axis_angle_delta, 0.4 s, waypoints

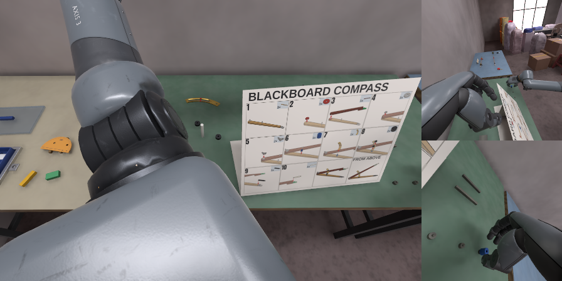R 761 -63 55, 25 -28 -93, 78 62 2, 32, tips 17 23 124, 26 71 125, 6 71 124, -13 40 67. L 480 300 460, -13 -48 -87, -97 26 0, 15, tips 17 -24 124, 25 -68 125, 6 -44 75, -13 -40 67. Base. Head 60 56. Camera 86 62 561, 28 49 -83, 87 -50 0

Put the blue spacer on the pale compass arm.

right position: 0.3 -0.2 -0.1; rotation: -0.70 -0.66 -0.29 0.2; thumb: 0.0 0.0 0.0; index: 0.0 0.0 0.0; middle: 0.0 -0.1 0.0; ring: 0.0 0.0 0.0
left position: 0.0 0.0 0.0; gripper: 1.5; thumb: 0.0 0.0 0.0; index: 0.0 0.0 0.0; middle: 0.0 0.0 -0.1; ring: 0.0 0.0 0.0
base: 0.0 0.0 0.0
